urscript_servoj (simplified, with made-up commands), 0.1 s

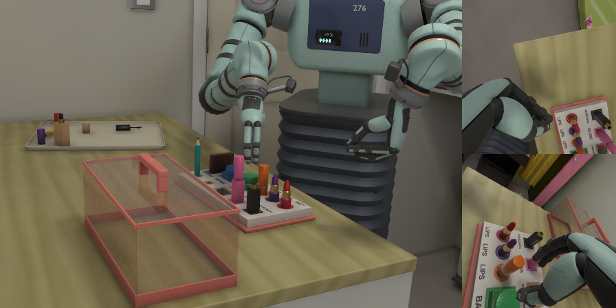R joints 41 16 -23 99 49 -105 61, 546 -83 901, 0 3 -100, 98 19 0, 42, tips 13 12 105, 20 66 105, 6 67 105. L joints 68 23 -15 48 102 -124 147, 621 117 956, -10 -88 -47, -4 -47 88, 0, tips 10 -34 103, 18 -38 104, 3 -42 105. Torso joints 263. Base. Camera 1553 235 1195, -91 -33 -27, -35 94 4
right: servoj([0.7129, 0.2758, -0.4068, 1.7252, 0.8515, -1.8363, 1.0599])
right: rq_move(121)
right: set_thumb([0.013, 0.012, 0.105])
right: set_index([0.020, 0.066, 0.105])
right: set_middle([0.006, 0.067, 0.105])
left: servoj([1.1792, 0.3940, -0.2694, 0.8402, 1.7876, -2.1588, 2.5690])
left: rq_move(255)
left: set_thumb([0.010, -0.034, 0.103])
left: set_index([0.018, -0.038, 0.104])
left: set_middle([0.003, -0.042, 0.105])
set_torso([0.263])
set_base([0.000, 0.000, 0.0000])

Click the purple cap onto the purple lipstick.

right: servoj([0.6344, 0.3445, -0.3467, 1.8284, 0.8899, -1.8858, 1.0857])
right: set_thumb([0.012, 0.012, 0.105])
right: set_middle([0.006, 0.068, 0.106])
left: servoj([1.1788, 0.3942, -0.2695, 0.8412, 1.7877, -2.1591, 2.5697])
left: set_thumb([0.011, -0.036, 0.103])
left: set_index([0.019, -0.041, 0.104])
left: set_middle([0.003, -0.041, 0.104])
